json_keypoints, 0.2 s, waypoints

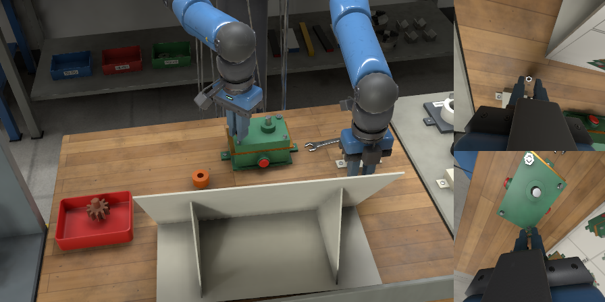R 544 -34 110, 0 0 -100, 64 77 0, 12. L 622 222 36, 0 0 -100, 11 -99 0, 22. Base. Camera 1353 -45 839, -72 -1 -70, 2 100 -4
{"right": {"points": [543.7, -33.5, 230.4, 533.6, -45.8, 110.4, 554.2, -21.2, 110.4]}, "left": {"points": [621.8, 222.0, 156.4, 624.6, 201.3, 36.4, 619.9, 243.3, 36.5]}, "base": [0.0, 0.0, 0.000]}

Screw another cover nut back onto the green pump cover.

{"right": {"points": [542.8, -34.4, 220.1, 536.6, -42.1, 100.1, 549.5, -26.7, 100.1]}, "left": {"points": [621.7, 222.0, 156.4, 624.5, 201.3, 36.3, 619.8, 243.2, 36.4]}, "base": [-0.1, -0.1, 0.000]}
